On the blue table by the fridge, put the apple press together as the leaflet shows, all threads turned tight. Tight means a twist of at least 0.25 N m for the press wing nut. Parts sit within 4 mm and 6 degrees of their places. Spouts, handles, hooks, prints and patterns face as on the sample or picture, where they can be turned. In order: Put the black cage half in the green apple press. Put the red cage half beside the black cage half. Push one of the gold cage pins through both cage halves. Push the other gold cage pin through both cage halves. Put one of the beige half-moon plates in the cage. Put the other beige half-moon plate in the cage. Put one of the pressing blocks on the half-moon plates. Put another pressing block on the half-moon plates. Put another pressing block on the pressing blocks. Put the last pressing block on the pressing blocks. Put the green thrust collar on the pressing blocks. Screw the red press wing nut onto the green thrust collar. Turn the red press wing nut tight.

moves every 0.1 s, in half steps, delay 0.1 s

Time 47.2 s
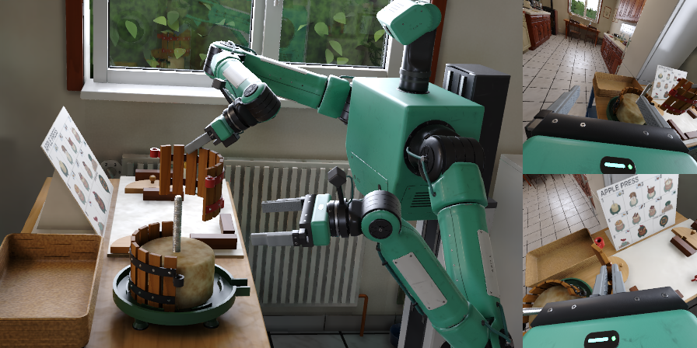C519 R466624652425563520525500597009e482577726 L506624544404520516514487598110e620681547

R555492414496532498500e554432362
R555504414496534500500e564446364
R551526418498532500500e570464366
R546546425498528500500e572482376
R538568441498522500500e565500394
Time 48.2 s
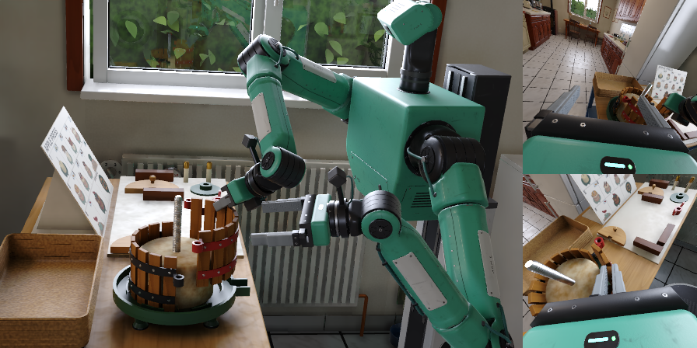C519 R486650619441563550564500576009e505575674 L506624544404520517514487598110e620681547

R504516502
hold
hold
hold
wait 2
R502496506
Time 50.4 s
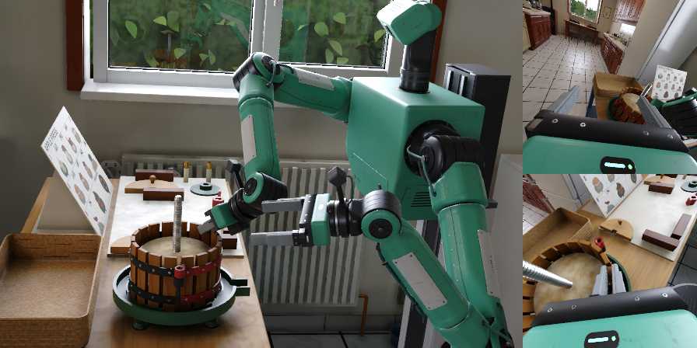C519 R478660618440563550564501576009e503582673 L506624544404520517514487598110e620681547

hold
R502498502500500500510
hold
hold
hold
R504490500
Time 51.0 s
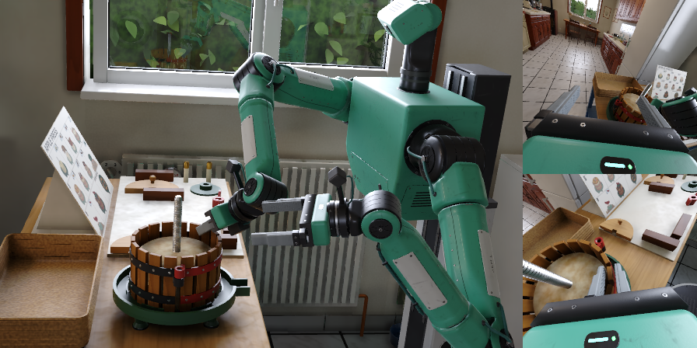C519 R478660618440563550564501576019e504582673 L506624544404520517514487598110e620681547

R510472496
R514458508
R513454534
R504464566500502500503
R495478594
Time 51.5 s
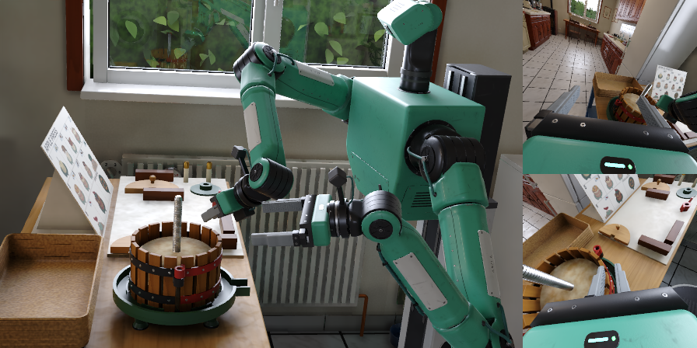C519 R480651624440563550565501576022e502574679 L507624544403520517514487598110e620681547

R491490608
R489496610500502500500
R489498610
R489500610
R487502610500502498503
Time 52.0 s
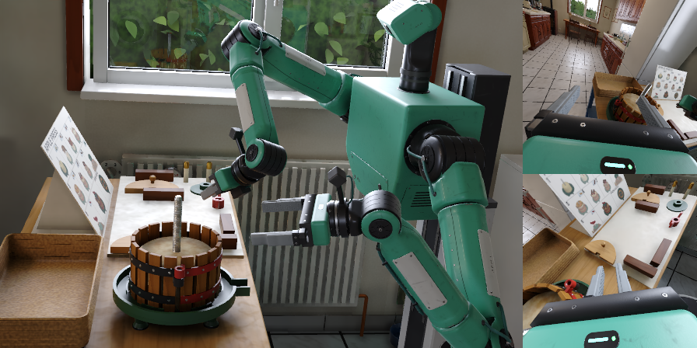C519 R476650653440563550565501576022e493565703 L506624544404520517514487598110e620681547

R487504610e483480584
R487502608500502500500
R487502608
R487504608500502500503
R487502608
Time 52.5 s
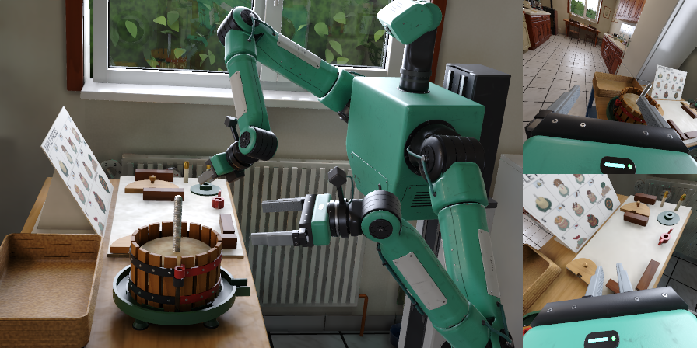C519 R472652683441564550566501575028e489560728 L506624544404520517514487598110e620681547

R487502608e505490594
R487504608500502498500e507496598
R489502608500502498503e506514612
R487504608500502500500e504538630
R487504608e512556638
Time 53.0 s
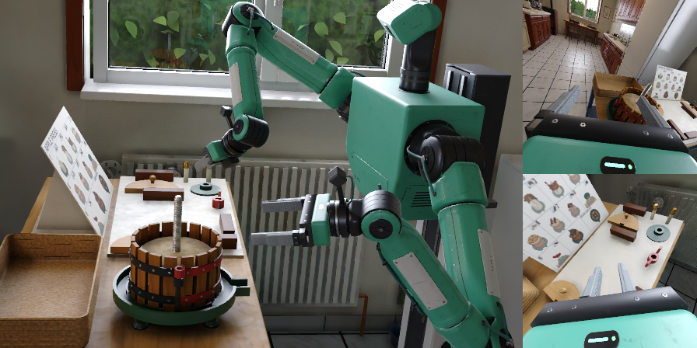C519 R468653712442564551567501574031e491563759 L506624544404520517514487598110e620681547

R487504608e526558639
R487504608502502500503e538558635
R487502608e552566636
R487502608e566572632
R487504606e578580627
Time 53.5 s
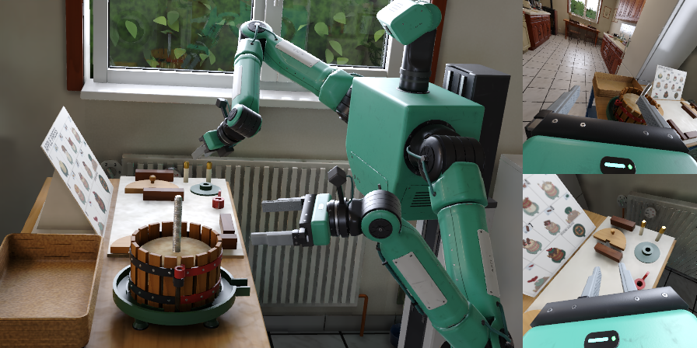C519 R463654742443564552567500574034e504580798 L506624544404520517514487598110e620681547

R487506606500500500503e590590617
R487510608500502500500e597586601
R485510608e599578583
R485512606e598566565
R485516604
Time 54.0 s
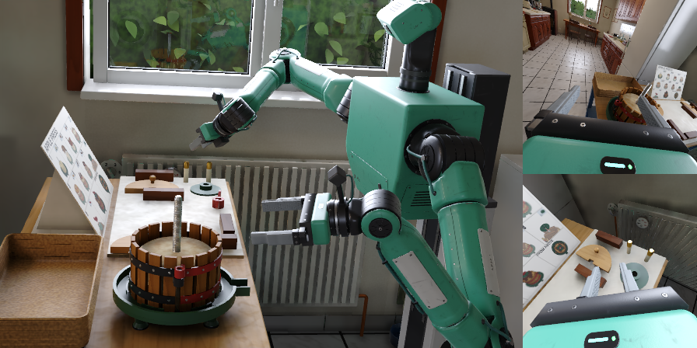C519 R459657772444564552568500573037e531603824 L506623544404520517514487598110e620681547

R483520602
R483528592500502502503
R484534578
R486532556500500500500
R491528532
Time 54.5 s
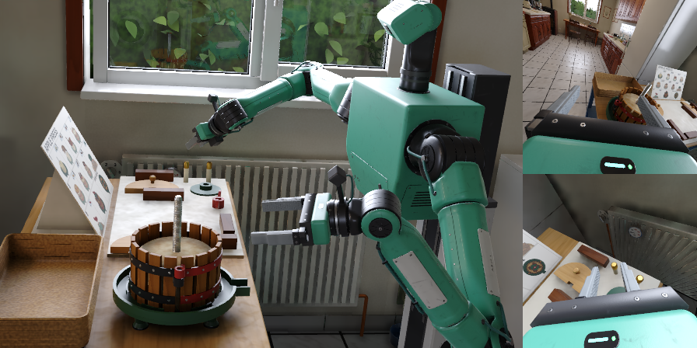C519 R454665795444564552569500573040e548611832 L506623544404520517514487598110e620681547

R496518512
R500508502
R502500500
hold
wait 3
R502498496
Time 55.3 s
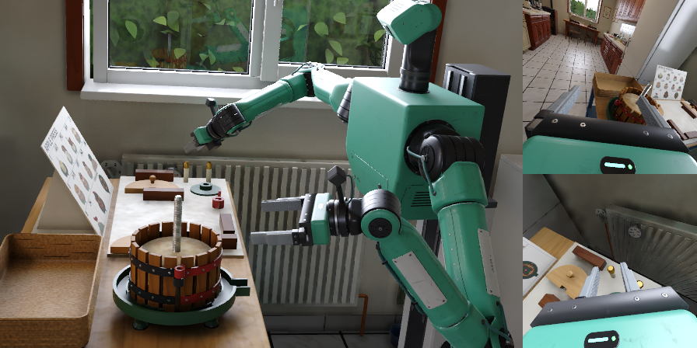C519 R453668797444564552569500573040e549611832 L506623544404520517514487598110e620681547

hold
hold
hold
R496512504
R490528508
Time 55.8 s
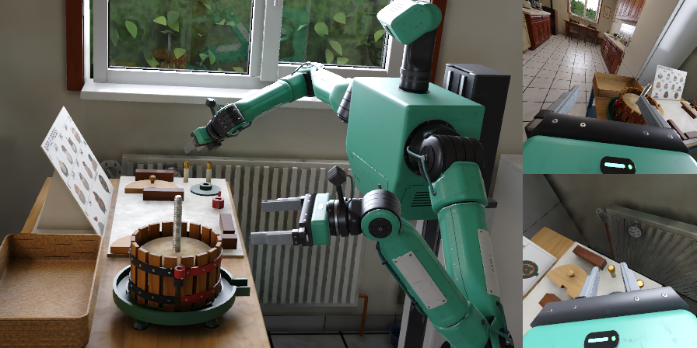C519 R453669797444564552569500573040e548611831 L506623544404520517514487598110e620681547

R484542511
R484548515
R486542514
R492530510500498502500
R496520506
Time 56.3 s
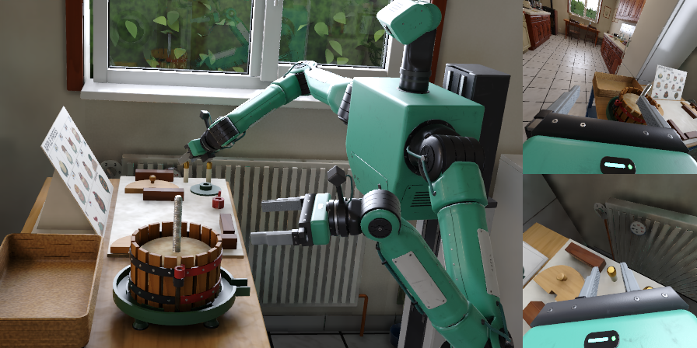C519 R448681800444564552568501573040e543610830 L506623544404520517514487598110e620681547

R498512504
R498506502
hold
hold
R504498500500500500460
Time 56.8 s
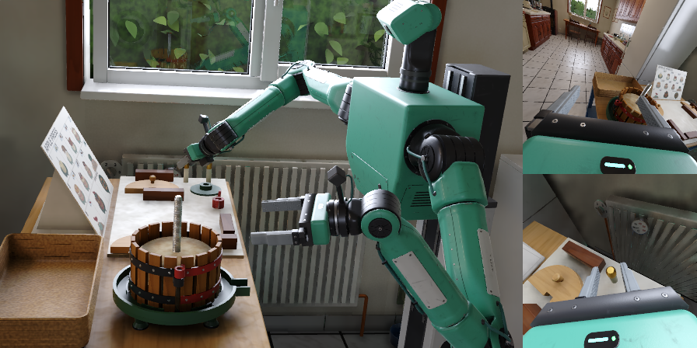C519 R447683801443564552568501573040e542610829 L506623544404520517514487598110e620681547

hold
hold
hold
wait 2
R502478500
R502456498
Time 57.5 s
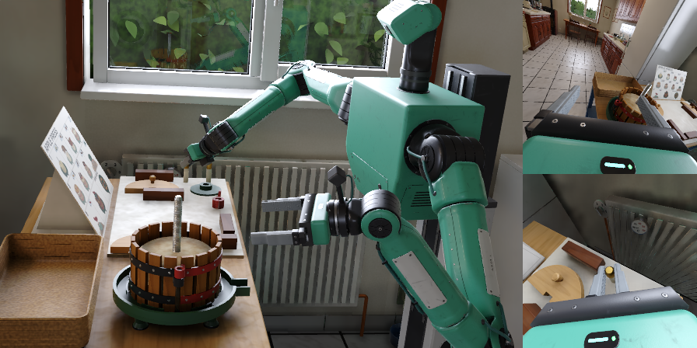C519 R448683801443564552568501573016e543610830 L506623544404520517514487598110e620681547

R502432498
R500414490500496500500
R501416460498486500500
R502428430500474500500
R503444410502468500500
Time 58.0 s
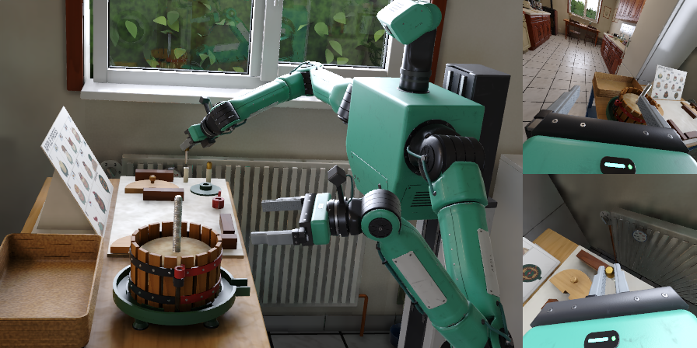C519 R448663795440564547562501578016e548610831 L506623544404520517514487598110e620681547

R501458400500464502500
R501468398498462502500
R503472400500464500500
R505474398500464500500
R505478398500462500500
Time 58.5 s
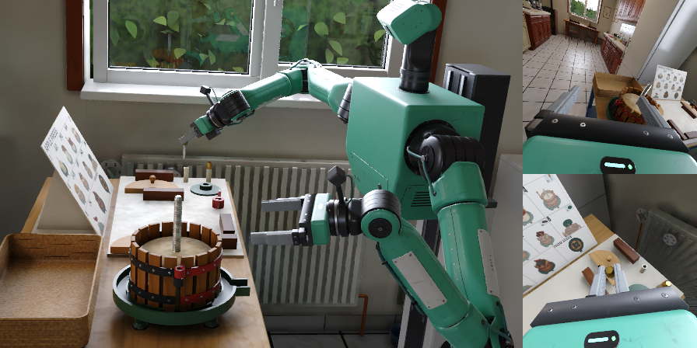C519 R448653767427564525533500595016e541608829 L506623544404520517514487598110e620681547

R505480398498462500500
R505482398498462500500
R505482398500464500500e453480476
R507484398500464500500e453476476
R507484398500462500500e453476472
